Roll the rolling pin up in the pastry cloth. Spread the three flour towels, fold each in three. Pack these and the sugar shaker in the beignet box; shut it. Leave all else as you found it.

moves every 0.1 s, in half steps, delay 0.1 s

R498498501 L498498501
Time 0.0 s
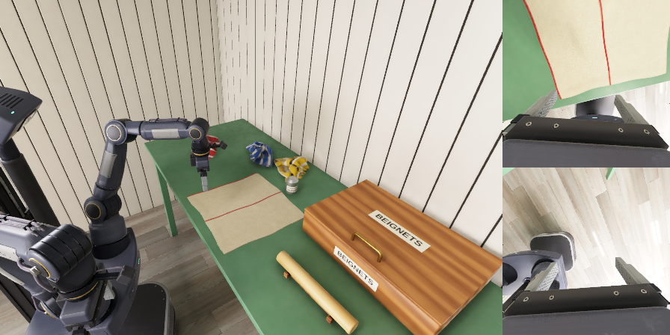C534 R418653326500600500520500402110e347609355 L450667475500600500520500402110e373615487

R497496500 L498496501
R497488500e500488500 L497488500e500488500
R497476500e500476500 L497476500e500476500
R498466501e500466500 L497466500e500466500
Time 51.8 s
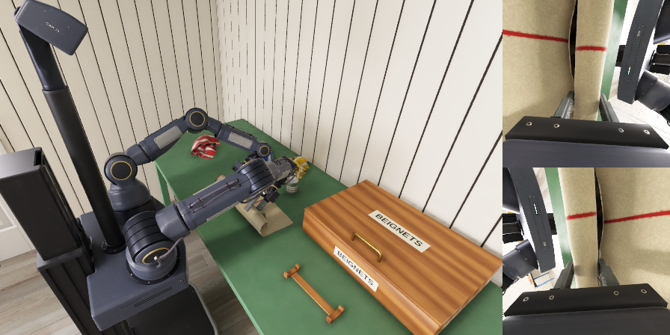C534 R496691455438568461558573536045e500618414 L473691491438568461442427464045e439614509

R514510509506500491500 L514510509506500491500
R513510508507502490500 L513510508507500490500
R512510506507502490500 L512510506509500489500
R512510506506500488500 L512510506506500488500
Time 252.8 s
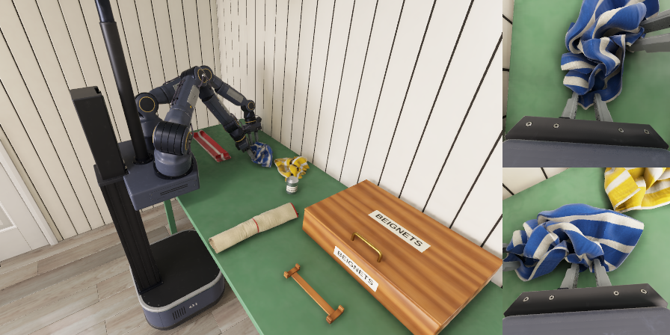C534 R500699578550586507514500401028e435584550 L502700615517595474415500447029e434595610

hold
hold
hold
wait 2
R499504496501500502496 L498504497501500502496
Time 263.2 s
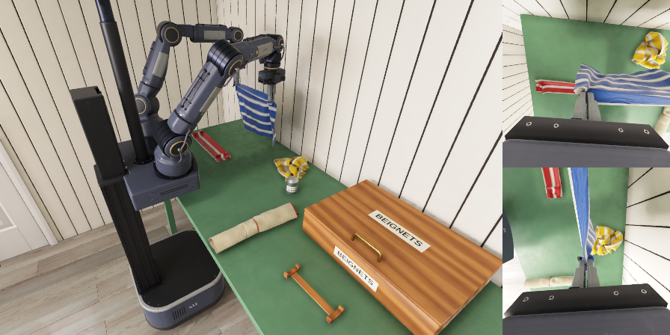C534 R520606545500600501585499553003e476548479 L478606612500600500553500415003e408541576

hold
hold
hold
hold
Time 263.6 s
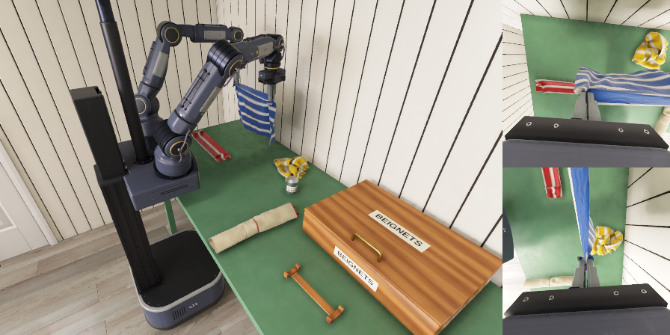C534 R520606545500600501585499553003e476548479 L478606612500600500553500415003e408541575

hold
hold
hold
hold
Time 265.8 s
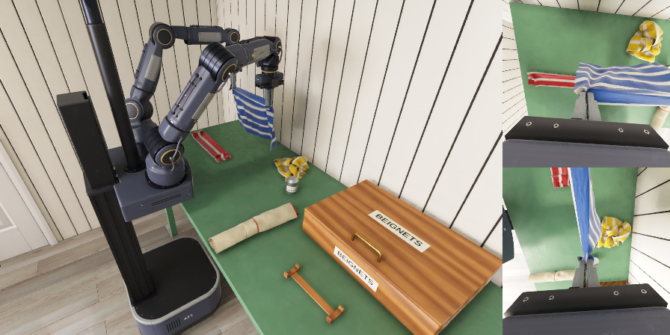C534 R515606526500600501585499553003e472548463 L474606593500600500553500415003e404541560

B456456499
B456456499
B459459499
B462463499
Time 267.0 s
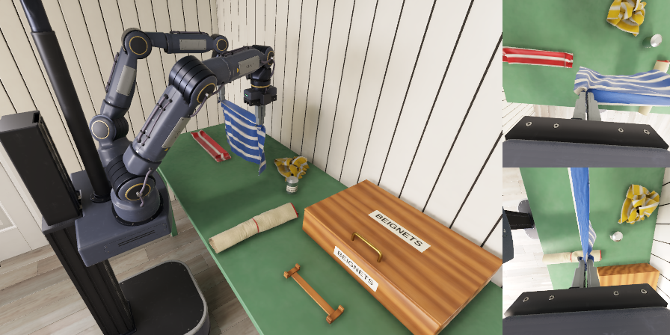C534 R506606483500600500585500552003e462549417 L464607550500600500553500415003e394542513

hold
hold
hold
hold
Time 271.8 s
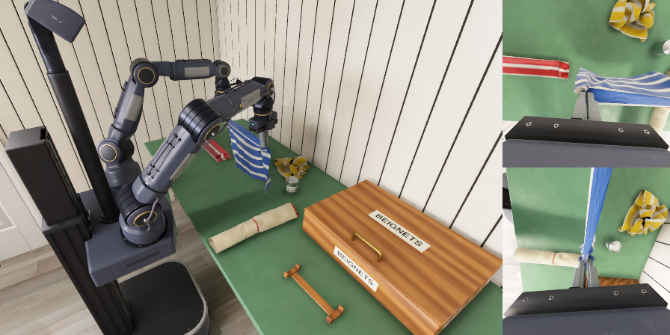C534 R511632486508600503568492573003e463575418 L469632552507600504553499415003e396567514

R521502509502468489500 L517502517507500493500
R521502509500468490500 L517500517506498491500
R524500510500470490500 L518500519504498492500
R524500510500470490500 L517500520505500494500
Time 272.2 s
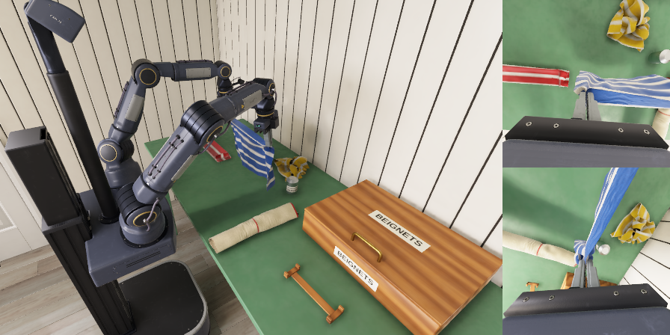C534 R516632488513599507548487587003e465577418 L474632555513599508553499415003e397568514

R521500509500472490500 L516502518507500493500
R514500502500482493500 L507500513
hold
hold
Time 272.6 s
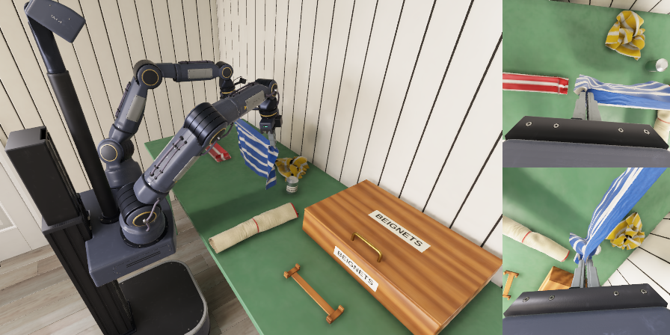C534 R520632491517598511530484594003e467578419 L478633558518598510553499415003e398569515

hold
R501498494499500498500
hold
hold
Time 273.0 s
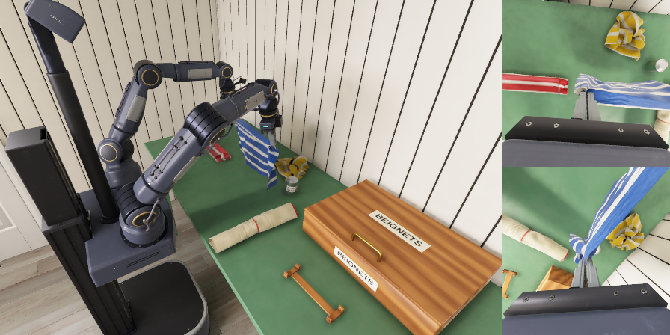C534 R520632491517598512529484594003e467578419 L478633558518598510553499415003e398569515

hold
hold
hold
hold
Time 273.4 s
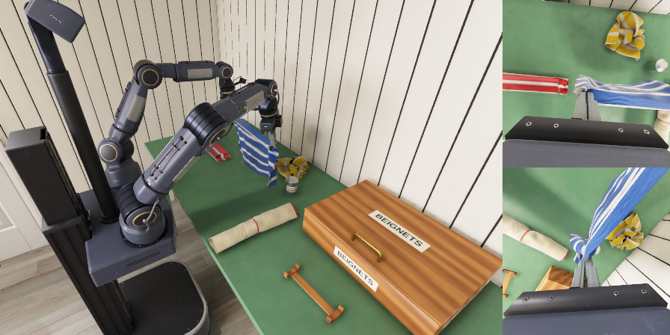C534 R520632491517598512529484594003e467578419 L478633558518598510553499415003e398569515

hold
hold
hold
hold
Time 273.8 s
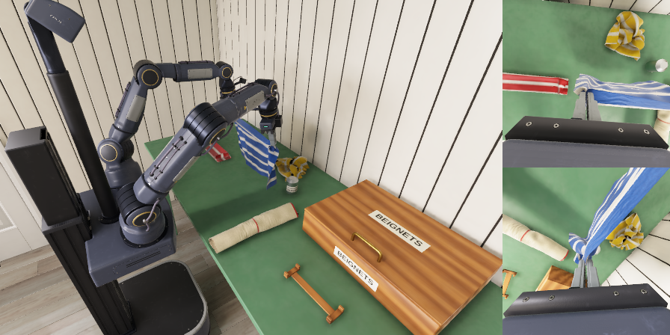C534 R520632491517598512529484594003e467578419 L478633558518598510553499415003e398569515

hold
hold
hold
hold
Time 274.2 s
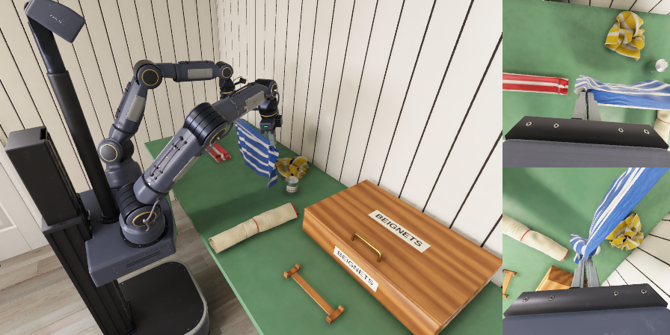C534 R520632491517598512529484594003e467578419 L478633558518598510553499415003e398569515

hold
hold
hold
hold
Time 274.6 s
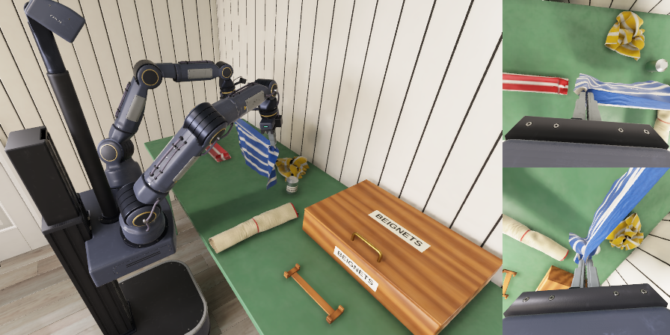C534 R520632491517598512529484594003e467578419 L478633558518598510553499415003e398569515

hold
hold
hold
hold
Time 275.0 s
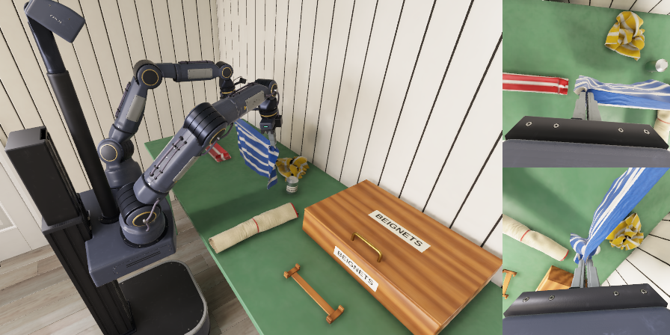C534 R520632491517598512529484594003e467578419 L478633558518598510553499415003e398569515

hold
hold
hold
hold
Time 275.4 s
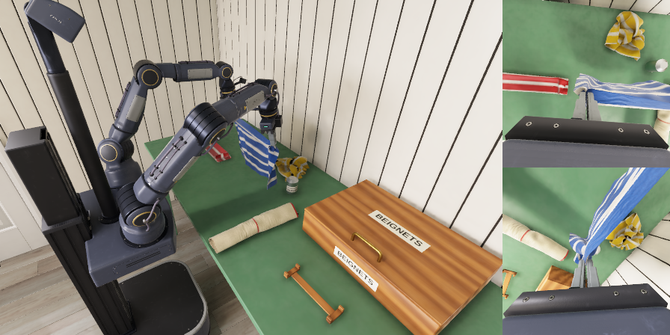C534 R520632491517598512529484594003e467578419 L478633558518598510553499415003e398569515

R502508486500506500500 L496506495
R503516480500510500500 L501514484
R505520476501512502500 L503518480
R504518478501512502500 L503520480
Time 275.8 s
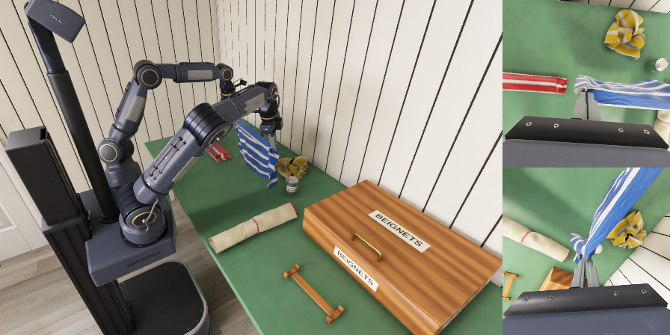C534 R520635489518598511533483593003e466578417 L479635556518598510553499415003e398569514

R504518478501512502500 L502520479
R502518479502514499500 L504518478
R500520480503512500500 L504518478
R502518482501512502500 L504520478
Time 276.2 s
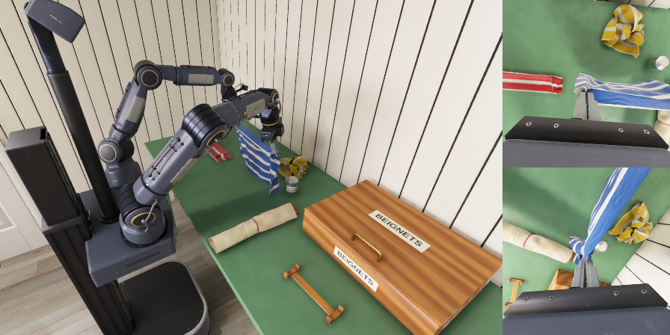C534 R521639485518598511541482589003e466577414 L480639551518598511553500415003e399569512

R497518490501510502500 L497520485
R490518497501508502500 L489518495
R486516501501508502500 L488516501
R487516502502508499500 L488516501
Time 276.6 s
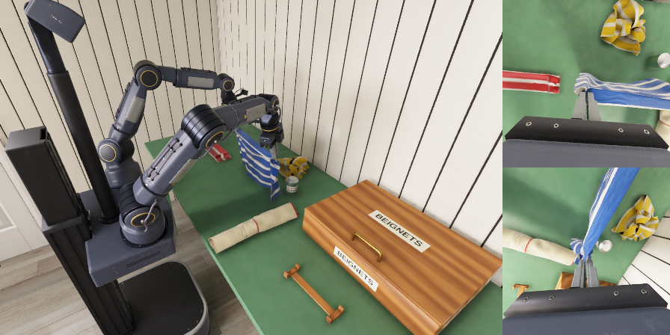C534 R521643483517598511548482586003e466577413 L480643549518598511553500415003e399569511

R488518501502508499500 L488518501
R487518499501508502500 L487518502
R485516503500506503500 L484516502
R482514506500504503500 L482514503500500503500
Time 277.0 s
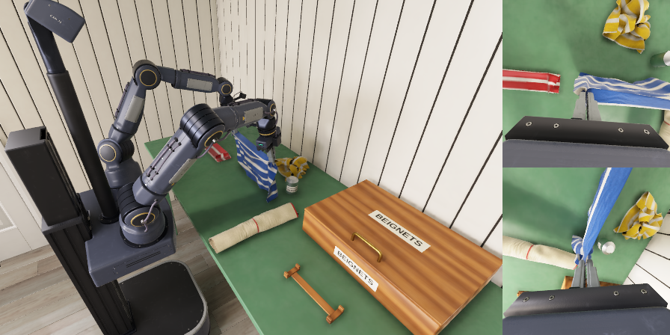C534 R519648483517598511553481583003e465576412 L477648550518598511553500415003e398568511

R480514507500504503500 L482514506
R481512504500504503500 L480514507497500502500
R481512504500504503500 L479512505497500502500
R481514504500504503500 L481512504
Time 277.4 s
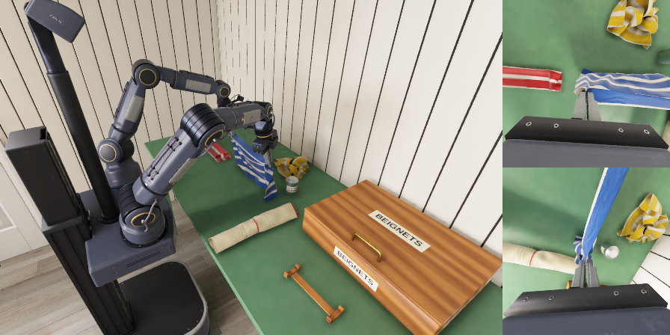C534 R515651485516598510556483581003e465576414 L474651551516598509553500415003e397568512

R479514505498504504500 L481514504500500503500
R480514507 L480514507
R482514506500504503500 L480514507498500504500
R481514504500504503500 L479514505
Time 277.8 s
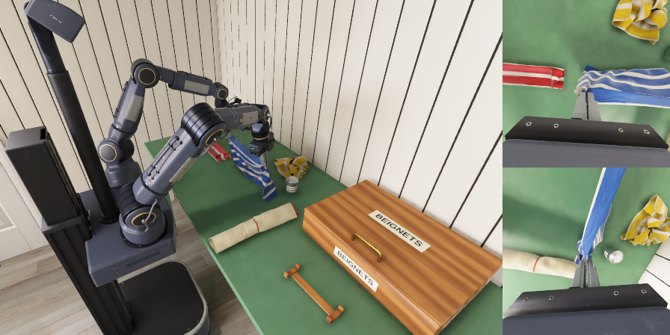C534 R511654486514599509558485580003e466577415 L470654552514599509553500415003e396568513

R482514506500504503500 L481514504
R481514504500504503500 L480514502500500503500
R474518494498504504500 L475518493498500504500
R468522483498506504500 L469522485
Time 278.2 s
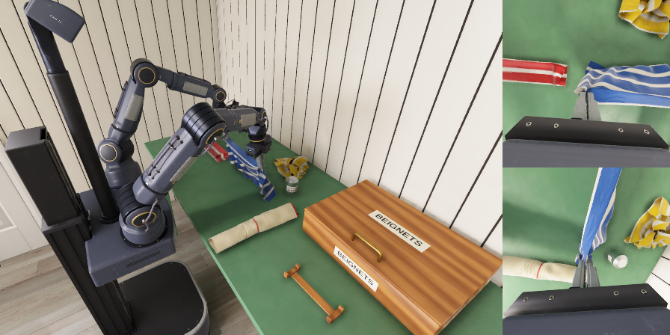C534 R507658487512599508561487578003e466577416 L466658553512599508553500415003e396568515

R465524479500506503500 L466524480498500501500
R468524479500506503500 L468524479498500504500e493494490
R468524479498508504500 L468524479e496496491
R469522481 L469522481498498504500e493496493
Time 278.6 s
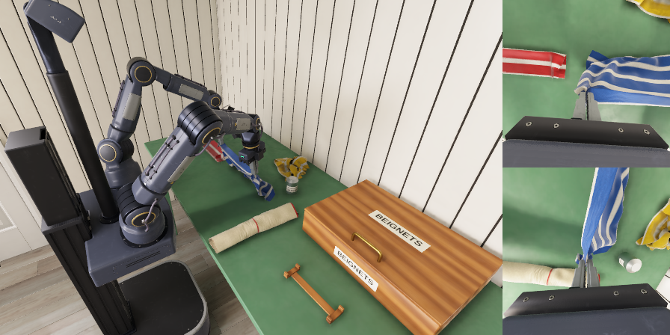C534 R500663483509599506565489575003e464575414 L459663549510599506553500415003e393566514

R479512488498504501500 L479512488e496498498
L492504496500500500500
hold
hold
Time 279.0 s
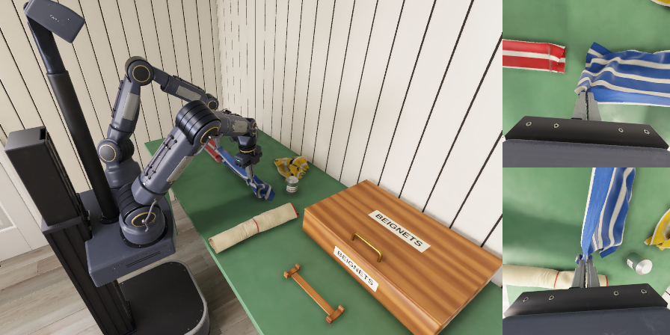C534 R497666481509600505567491574003e463574413 L456666547509599506553500415003e392565513

hold
hold
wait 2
R484510492501502502500 L484510492498500501500
R470522482500506503500 L470520482
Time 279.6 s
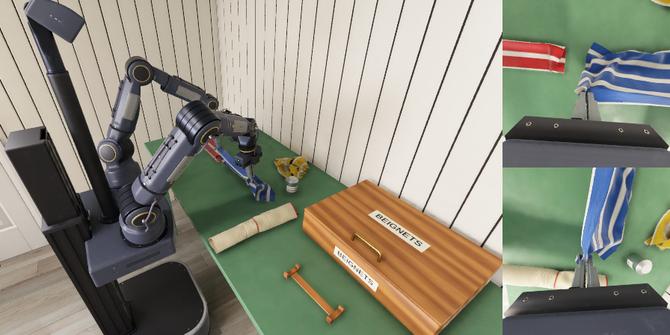C534 R497666481509600505567491574003e463574413 L456666547509599506553500415003e392565513

R465526479500508503500 L465524479498500501500
R465524479500506503500 L465524479498500504500
R468524479498506504500 L466526477
R468524479498506504500 L466526477500500503500
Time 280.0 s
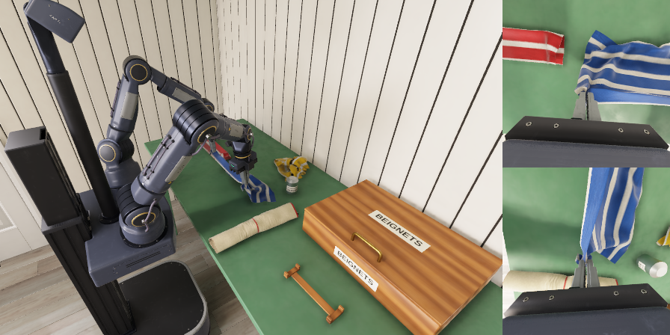C534 R490671477507600505570492571003e462573411 L449671543507600504553500415003e390564513

R465526479500506503500 L465524479498500504500
R465526479500508503500 L466524480
R472524481 L469526481498500501500
R474524482498506501500 L472526481498500501500
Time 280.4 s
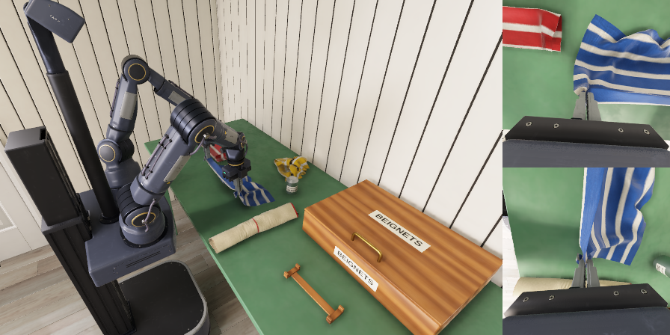C534 R483677473504600503574495567003e460572410 L442677538505600503553500415003e389564512

R473526483498508501500 L473526480
R473526483500506503500 L474524482500500503500
R474524482498506504500 L474524482498500504500
R473524480497506502500 L473526483
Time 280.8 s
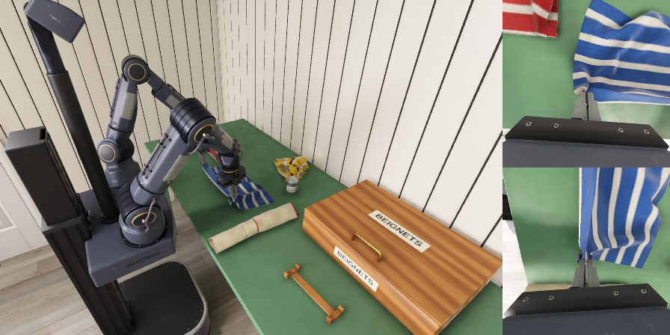C534 R478683469503600502577496564003e460572411 L437683535503600502553500415003e389564512

R473524483498506501500 L473526483
R472526481500506503500 L472526481498500501500
R473526483500506503500 L474524482
R474526482498506501500 L473526483500500503500
